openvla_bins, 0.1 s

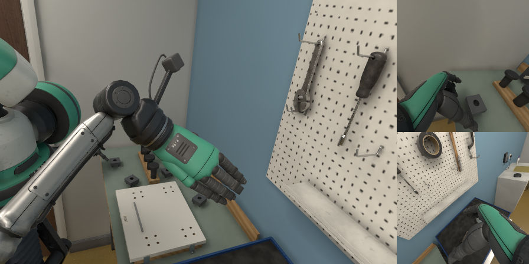R 30 64 511, 32 36 87, 75 46 -47, 96, tips 15 -12 123, 21 106 124, 4 106 125, -13 107 122, -28 104 102. L -514 121 1482, 59 54 60, 42 43 -80, 71, tips 15 12 123, 15 -105 124, 6 -44 75, -10 -40 67, -21 -38 60. Base. Camera 852, 11 -89 -44

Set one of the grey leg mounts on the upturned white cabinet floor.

128 128 128 128 128 128 255 128 128 128 128 128 128 128 128 128 128 128 128 128 128 128 131 132 131 128 129 128 153 128 126 128 128 129 128 128 128 128 128 128 128 128 128 128 128 128 128
